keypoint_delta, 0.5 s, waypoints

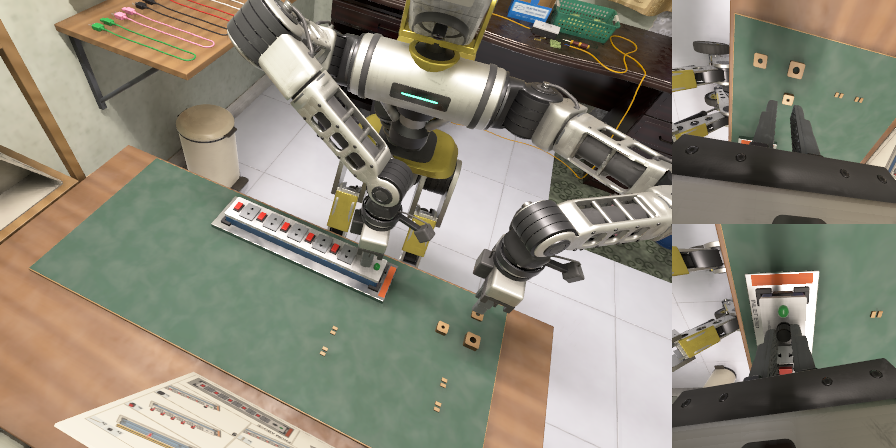R 134 649 442, 0 100 0, -23 0 -97, 18. L 322 595 325, 0 100 0, -41 0 -91, 18. Base. Camera 728, 8 78 62, 99 -11 0

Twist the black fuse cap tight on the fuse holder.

R500500500504500514495500486 L500500500 B500500500
